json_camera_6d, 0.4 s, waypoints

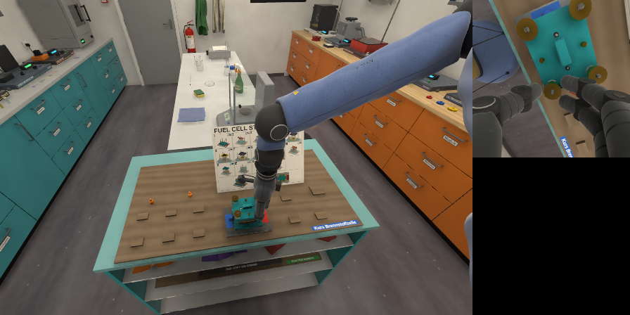R 90 182 714, 0 74 68, 27 -65 71, 24, tips 0 -24 177, 15 22 178, -15 22 178. Base. Head -4 42. Camera 753, 0 -74 -67
{"arm": {"position": [0.090, 0.182, 0.714], "rotation": [-0.963, -0.182, 0.199, 0.269, -0.653, 0.708], "gripper": 0.024, "thumb": [0.000, -0.024, 0.177], "index": [0.015, 0.022, 0.178], "middle": [-0.015, 0.022, 0.178]}, "base": [0.000, 0.000, 0.000], "head": [-0.063, 0.733]}

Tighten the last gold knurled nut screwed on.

{"arm": {"position": [0.089, 0.187, 0.719], "rotation": [-0.993, -0.082, 0.088, 0.120, -0.672, 0.731], "gripper": 0.024, "thumb": [0.000, -0.024, 0.177], "index": [0.015, 0.022, 0.178], "middle": [-0.015, 0.022, 0.178]}, "base": [0.000, 0.000, 0.000], "head": [-0.066, 0.733]}
